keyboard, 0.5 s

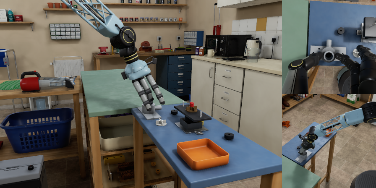R 27 271 970, 36 93 7, 26 -3 -96, 36, tips 0 -31 175, 30 94 177, 0 28 177, -30 94 177. Camera 1204, 0 25 97, 100 2 0

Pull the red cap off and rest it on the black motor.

> d41 r45 s44 q12 z4 thumb 0 -1 1 index 0 28 -18 middle 0 1 1 ring 0 27 -17
